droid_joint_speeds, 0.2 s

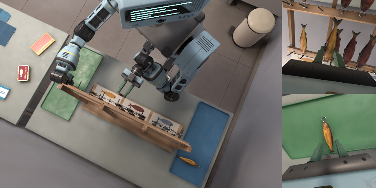R joints 77 16 -41 61 42 -99 -87, 618 -212 64, 0 1 -100, -92 -39 -1, 42. L joints 46 9 -56 143 -51 -99 36, 436 109 320, 98 17 -13, -17 98 4, 30. Torso joints 430. Base. Camera 519 329 1447, -13 -13 -98, -71 70 0

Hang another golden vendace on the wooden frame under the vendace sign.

[0.00, -0.01, 0.00, -0.02, 0.00, 0.01, -0.01, 0.62, 0.22, -0.09, 0.01, -0.11, -0.29, 0.03, 0.04, 0.75, 0.002, 0.000, 0.000, 0.00]
